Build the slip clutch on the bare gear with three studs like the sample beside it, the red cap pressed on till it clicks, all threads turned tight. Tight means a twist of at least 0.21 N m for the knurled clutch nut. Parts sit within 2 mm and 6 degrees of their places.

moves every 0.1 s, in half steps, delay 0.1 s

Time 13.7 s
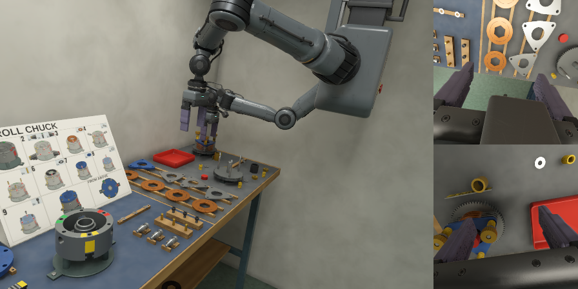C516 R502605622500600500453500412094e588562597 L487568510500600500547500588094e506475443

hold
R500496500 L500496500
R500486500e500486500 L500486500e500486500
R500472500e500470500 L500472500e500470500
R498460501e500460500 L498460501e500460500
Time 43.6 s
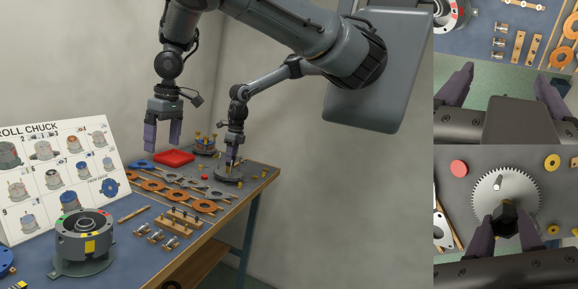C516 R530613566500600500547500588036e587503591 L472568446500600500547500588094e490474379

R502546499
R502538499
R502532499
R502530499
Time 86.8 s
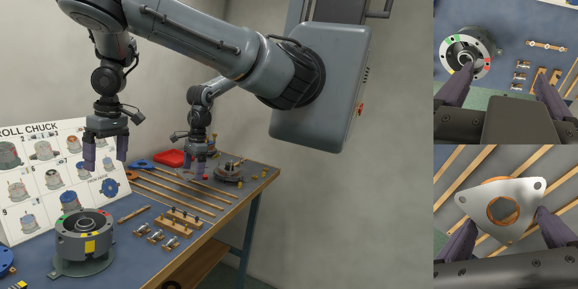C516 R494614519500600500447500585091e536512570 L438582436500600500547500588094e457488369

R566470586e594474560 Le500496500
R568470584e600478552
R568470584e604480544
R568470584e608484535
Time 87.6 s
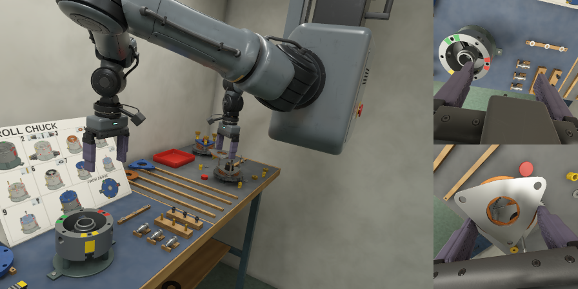C516 R524601557500600500447500585091e582504591 L439582435500600500547500588094e457488369

R539512550
R518530524
R504524507
hold
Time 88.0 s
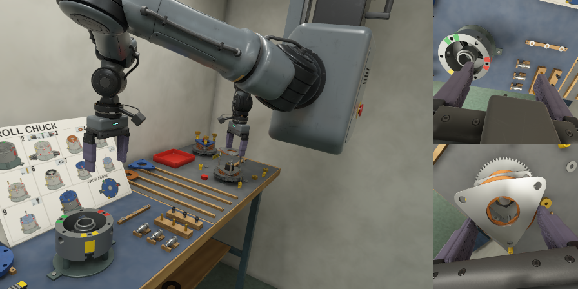C516 R533604568500600500447500585091e596506591 L439582435500600500547500588094e457488369

hold
hold
R499506498
R500514500
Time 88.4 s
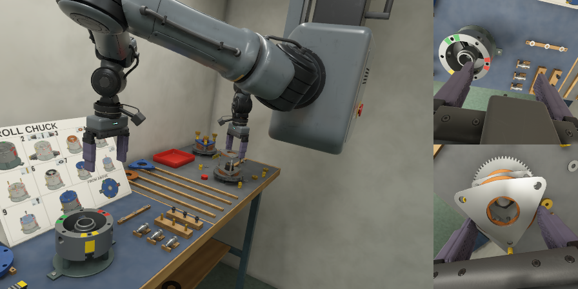C516 R533605568500600500447500585091e596507591 L439582435500600500547500588094e457488369

R500518500
R497518500
R499528498
R500538500
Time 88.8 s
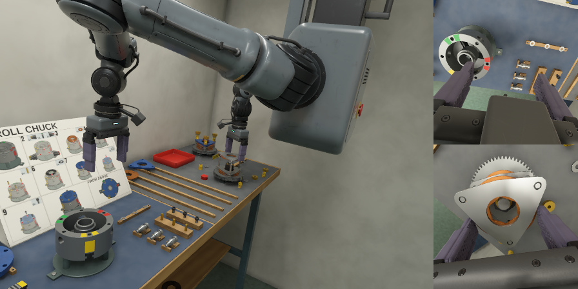C516 R533609568500600500447500585091e595508591 L439582435500600500547500588094e457488369

R500534500
R498524501
R498520501
R500522500
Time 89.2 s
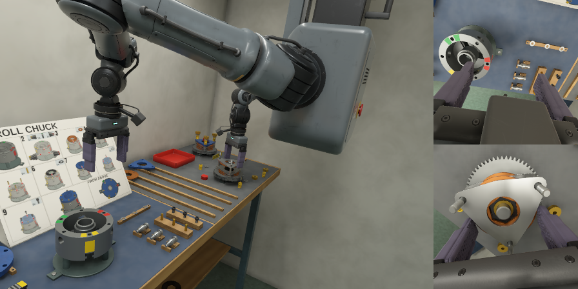C516 R533616568500600500447500585091e592511591 L439582435500600500547500588094e457488369

R500524500e489506499
R500520500e489502499
R500510500
hold
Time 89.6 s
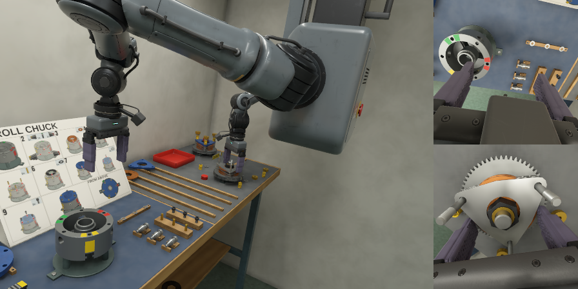C516 R533622568501600500447500585091e590512591 L439582435500600500547500588094e457488369

hold
hold
R498500501500498500510
hold
R500490500
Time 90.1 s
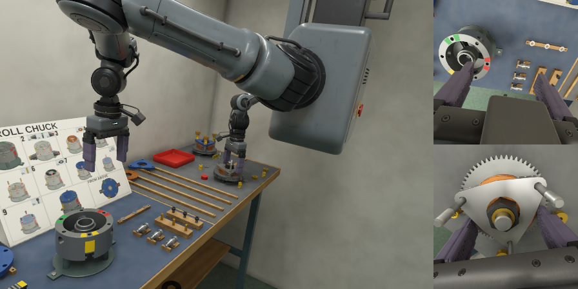C516 R533622568500600500446500584091e590512591 L439582436500600500547500588094e457488369

R500470500
R500444500
R500420500
R500418500
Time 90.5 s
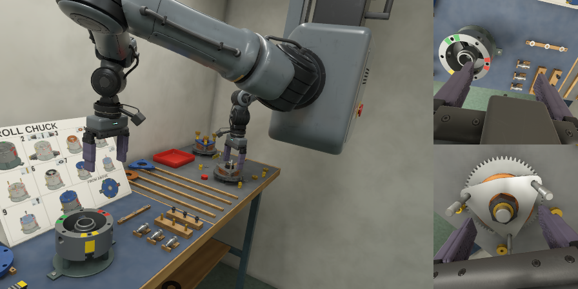C516 R533615568500600500446500584094e593510591 L439582435500600500547500588094e457488369

R500436500
R502462499
R500486500
R500496500
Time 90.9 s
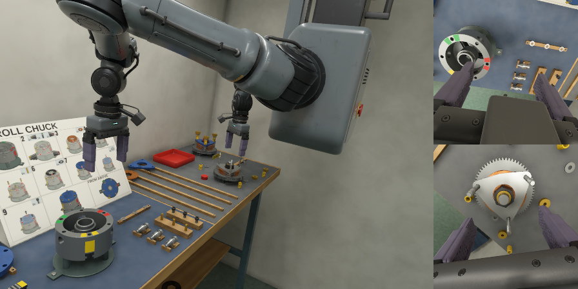C516 R533601568500600500446500584094e597506591 L439582436500600500547500588094e457488369

hold
hold
B501500505
B505503518
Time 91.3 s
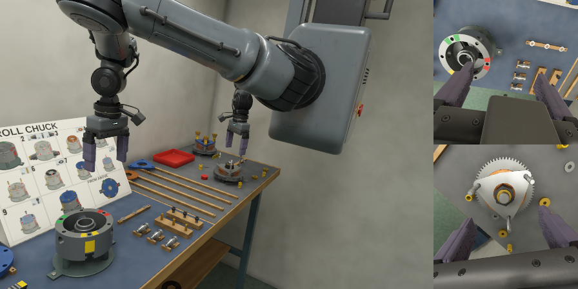C516 R533601568500600500446500584094e597506591 L439582436500600500547500588094e457488369

B510506535
B513509550
B515510558
B516511559
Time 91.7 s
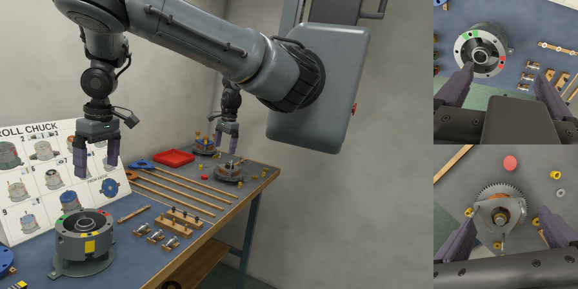C516 R517601564500600500438500579094e579506593 L436582423500600500539500592094e461488358

B515509553
B511507540
B505504522
hold
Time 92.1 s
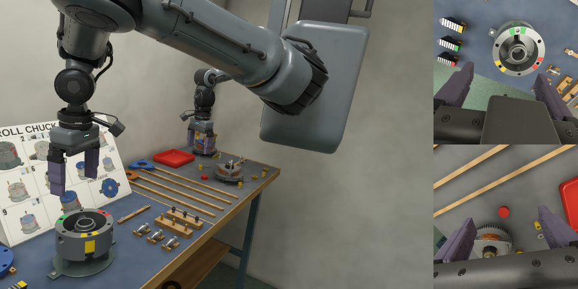C516 R492601552500600500427500568094e548506591 L434582400500600500523500597094e469488340

hold
hold
hold
hold
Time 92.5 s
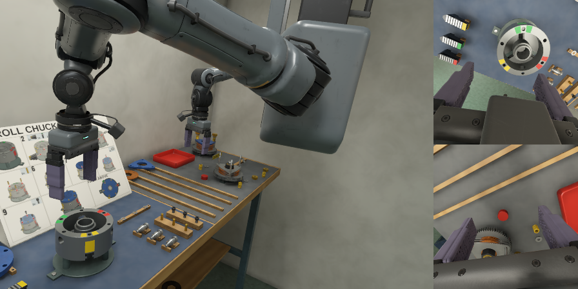C516 R491601552500600500426500567094e546506591 L435582399500600500522500597094e470488339

hold
R493504501500516500500
R483508504500534500500
R470512504502556499500
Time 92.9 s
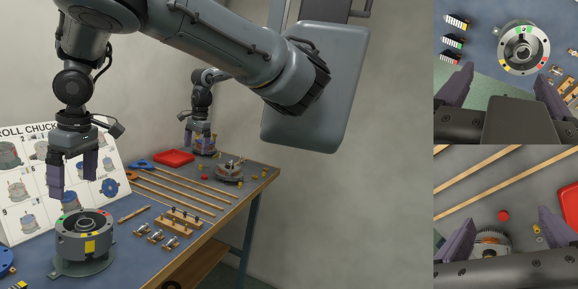C516 R490601552500600500429500571094e546506590 L435582399500600500522500597094e470488339

R461516506502576499500
R454518507502586499500
R455518509500590497500e457502486
R454520507499590498500
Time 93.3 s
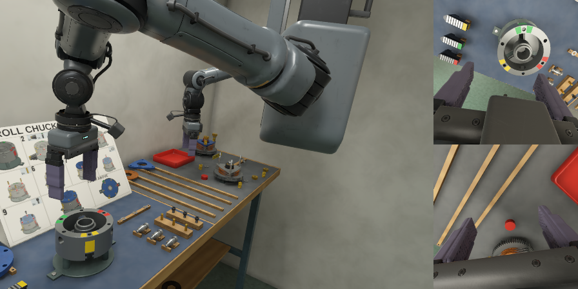C516 R482605553501600500475500597094e538508588 L435582399500600500522500597094e470488339

R451520507500592500500
R454520507502592499500
R454518507500590500500
R454518507500590500500
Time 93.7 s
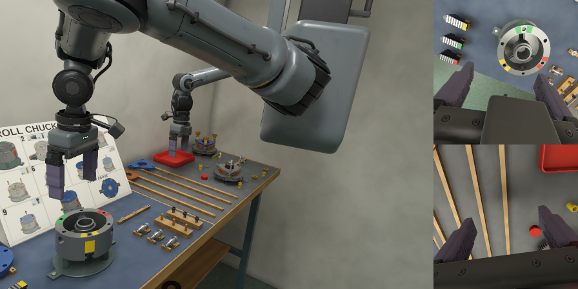C516 R472609555503600499543500590094e529510585 L435582399500600500522500597094e470488339

R454520507499592498500e466516484
R451520507499592498500e466512481
R451518507500592500500
R453518506498592501500
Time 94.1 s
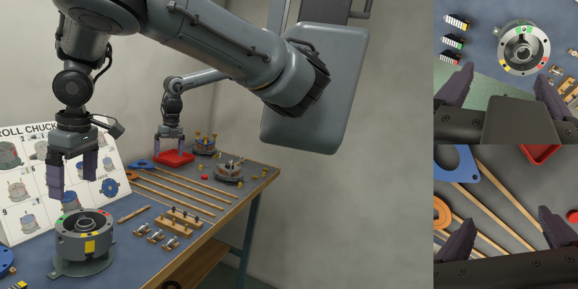C516 R461613556502600496591500541094e522514582 L435582399500600500522500597094e470488339

R454520507498590501500
R452520508498590501500
R451520507498592501500
R451520507498592501500
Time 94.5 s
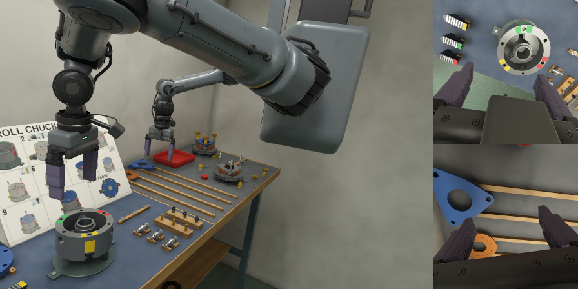C516 R451618558498600495596500473094e517519578 L435582399500600500522500597094e470488339

R452518508498590501500
R452518508498588501500e473520473
R457520507498582501460e471518472
R468522506501560502460
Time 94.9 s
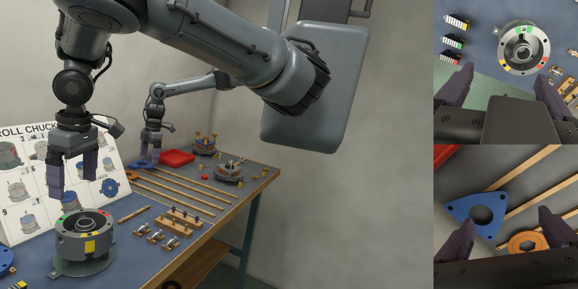C516 R440622559495600496557500418094e511525572 L435582399500600500522500597094e470488339

R484524503501534502460
R493514501500514500500
R500504503500504500500
R498500501500500500460
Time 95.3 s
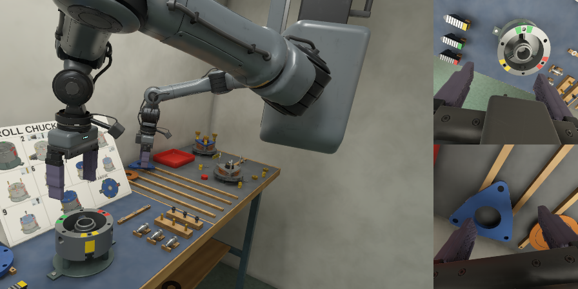C516 R435626560494600498529500404086e507529568 L435582399500600500522500597094e470488339

R500500500500500500462
R502500499
hold
hold
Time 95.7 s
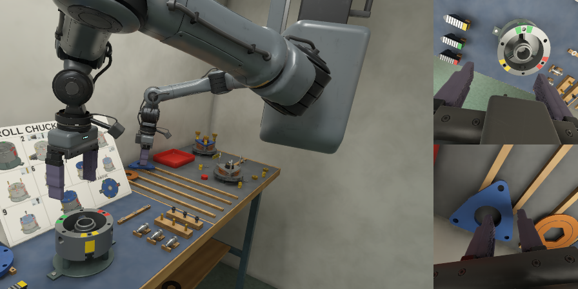C516 R435626560493600498528500404033e507529568 L435582399500600500522500597094e470488339

hold
R497512500
R497524500
R497526497500498500500
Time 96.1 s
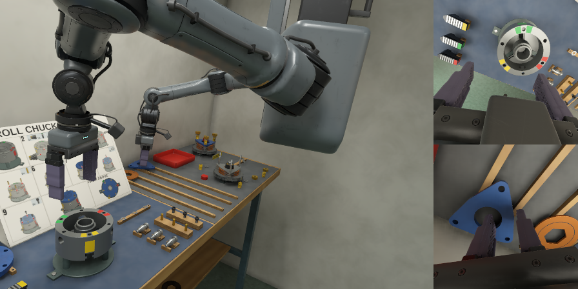C516 R435628560493600498528500404033e507529568 L435582399500600500522500597094e470488339

R499522498500498500484
hold
R500504500
hold
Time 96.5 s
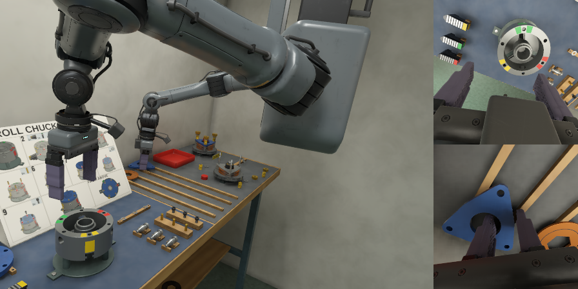C516 R435632560494600498529500404033e506532566 L435582399500600500522500597094e470488339

hold
hold
R499496498
R498486494500496500500
R497474487500488500490
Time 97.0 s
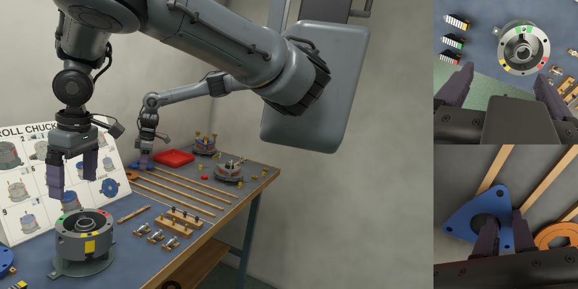C516 R435632560494600498529500404024e506532566 L435582399500600500522500597094e470488339

R495474465500466500500
R494480443500446500500
R492482428501434502500
R491482427501432502500
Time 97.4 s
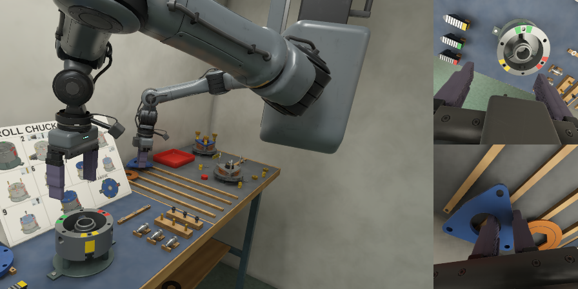C516 R434627552494600496552499414024e504529565 L435582399500600500522500597094e470488339

R491482430500434500500e472478476
R490486435500438500500
R493496454501454502500
R498506473500474500500
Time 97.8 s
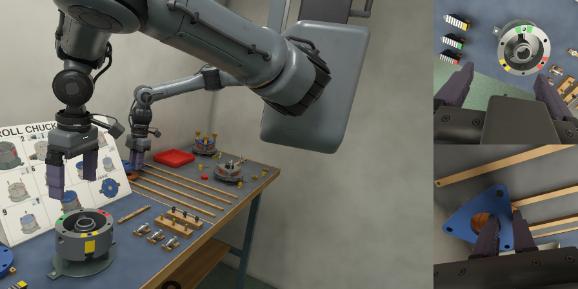C516 R432624537497600494587500451024e499525560 L435582399500600500522500597094e470488339

R499506490500490500500
R499500498
R498498501501500502500
hold
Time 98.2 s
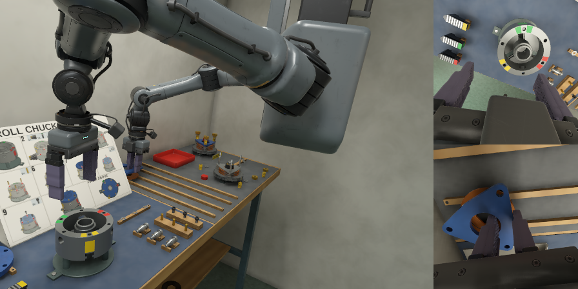C516 R432625533498600494592500461024e497525558 L435582399500600500522500597094e470488339

R498500501
R500512500
R500524500
R502524499
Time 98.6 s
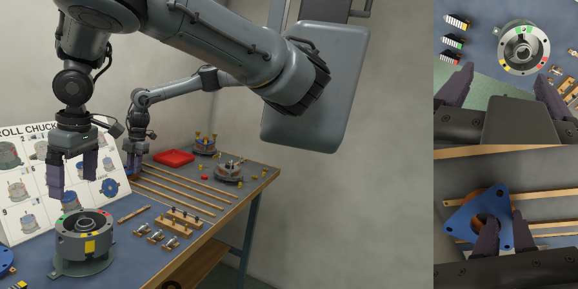C516 R432628533497600494592500461024e497526558 L435582399500600500522500597094e470488339

R500516500
hold
R498500501500502500500
hold
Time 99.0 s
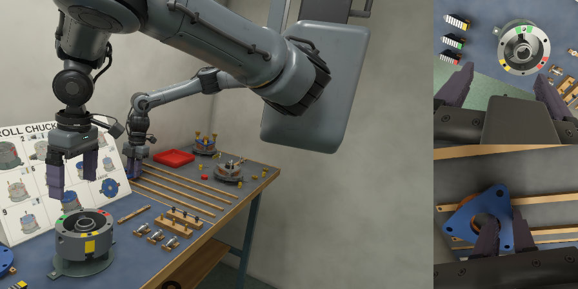C516 R432631533497600494592500461024e497528557 L435582399500600500522500597094e470488339

R500498500
R501500502500500500510
R501500502500500500508
R498500501
hold
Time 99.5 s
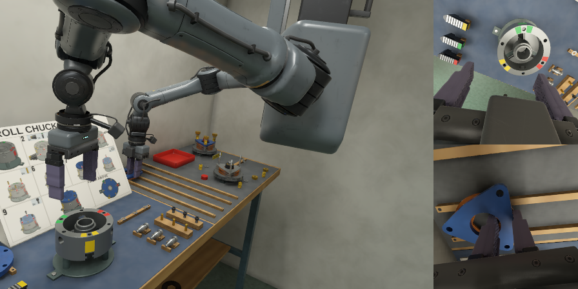C516 R432631533498600494592500461025e497529556 L435582399500600500522500597094e470488339

R500498500
R500488500500502500500
R498478504500510500500
R492478509504532499500
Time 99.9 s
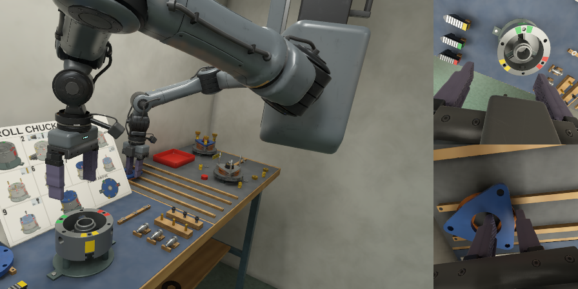C516 R432630533498600494592500460032e497528557 L435582399500600500522500597094e470488339

R489484515506552498540
R487492516505560496540
R487496516505560493540
R492498512503548495540
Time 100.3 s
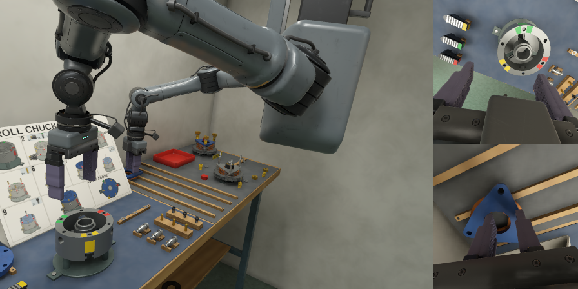C516 R430626536498600498573500432036e496528556 L435582399500600500522500597094e470488339

R495498507503532497540
R497500505502514499530
R497500500
R500500500500500500500
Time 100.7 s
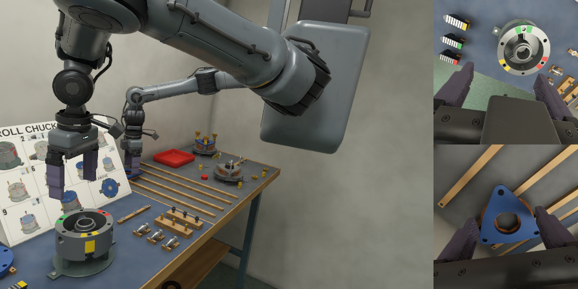C516 R429626538500600500553500415093e494529553 L435582399500600500522500597094e470488339

hold
hold
R500510500
R501520502
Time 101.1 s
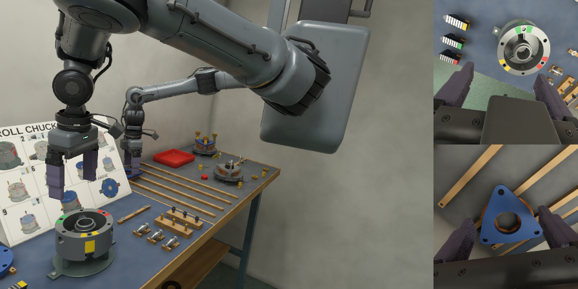C516 R429626538500600500553500415094e494529553 L435582399500600500522500597094e470488339

R501522502
R500518500
R500516500
R500516500
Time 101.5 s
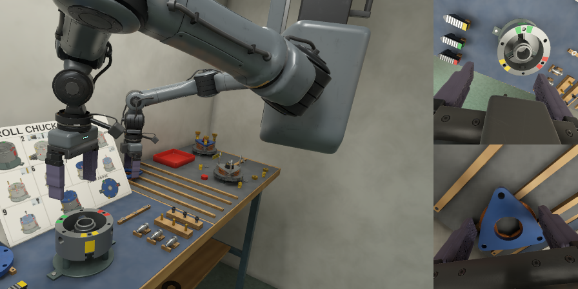C516 R429630538500600500553500415094e494532551 L435582399500600500522500597094e470488339

hold
hold
R500500500500500500489
R500500500
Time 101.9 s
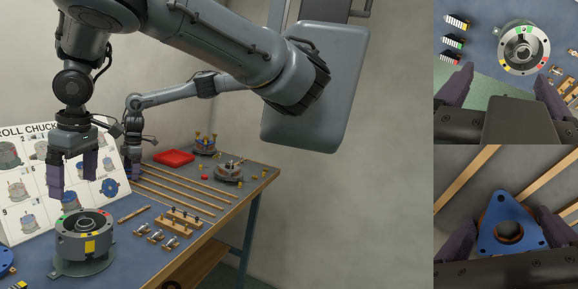C516 R429632538500600500553500415094e494533550 L435582399500600500522500597094e470488339

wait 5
R500500500500500500490
hold
hold
R510486502e508484519
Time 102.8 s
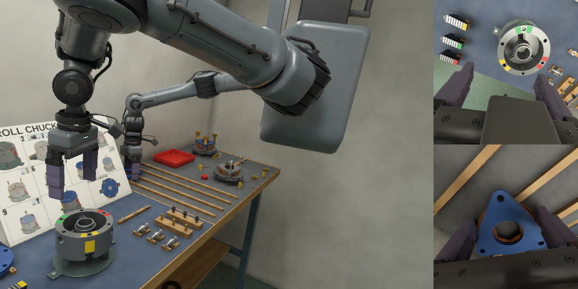C516 R429632538500600500553500415090e494533550 L435582399500600500522500597094e470488339

R524472506
R552462519
R581460526
R599464532
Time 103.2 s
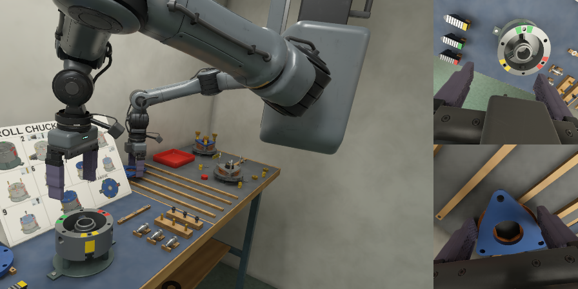C516 R435628540500600500553500415090e499529559 L434582398500600500522500597094e470488339

R601466530
R602466529
R602466529e588476562
R601466530e589474554
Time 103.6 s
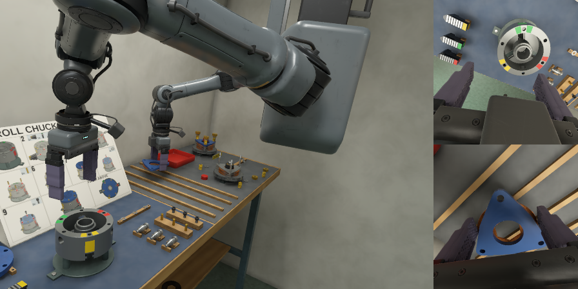C516 R457620546500600500553500415090e518525577 L435582399500600500522500597094e470488339

R601466530e594478547
R601466530e600476542
R602468529e605476535
R601468530e605474527
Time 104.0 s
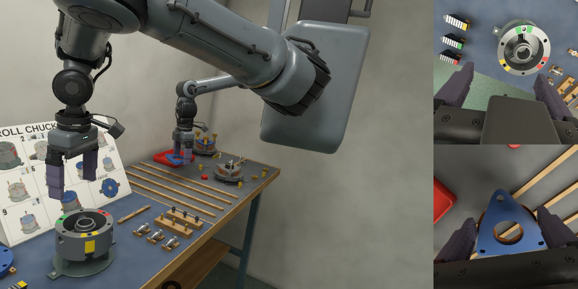C516 R480614553500600500553500415090e538520588 L435582398500600500522500597094e470488339

R601468530
R601466530
R601466530
R602468529
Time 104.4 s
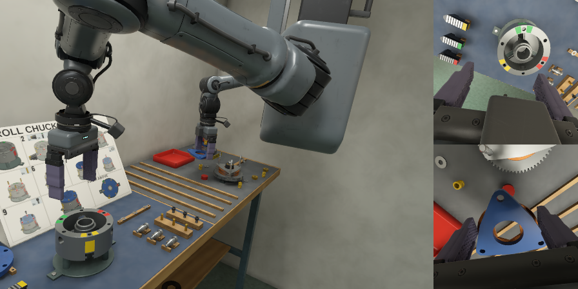C516 R502607560500600500553500415090e563515592 L435582399500600500522500597094e470488339

R602470529
R601476530
R591486528
R559508518
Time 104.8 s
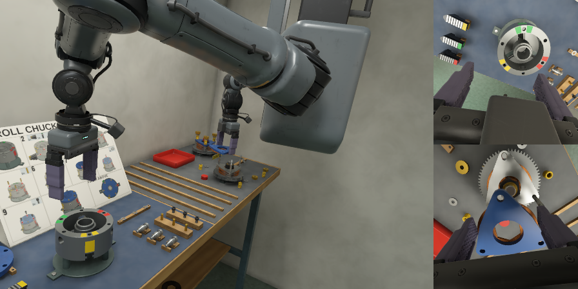C516 R525601566500600500553500415090e590509588 L435582399500600500522500597094e470488339

R525528508
R505522503
R501506502
hold
